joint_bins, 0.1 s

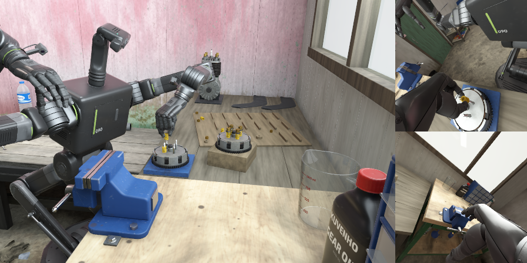R joints 140 90 -52 126 -80 103 -144, 329 -378 303, 35 0 -94, 94 1 35, 96, tips 15 -12 123, 21 106 124, 4 106 125, -13 107 122, -28 104 102. L joints 125 31 -91 102 134 -68 -45, 415 5 124, 0 0 -100, 39 92 0, 3, tips 15 -34 124, 16 -59 125, 7 -45 63, -10 -43 56, -22 -42 51. Torso joints 125. Base. Camera 1056 -906 541, -46 82 -34, 87 50 2

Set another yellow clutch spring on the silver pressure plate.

128 128 128 128 128 128 128 255 128 128 128 128 128 128 128 128 128 128 128 128 128 128 128 126 128 127 129 126 130 128 1 128 128 128 128 128 128 128 128 128 128 128 128 128 128 128 128 128 128 128
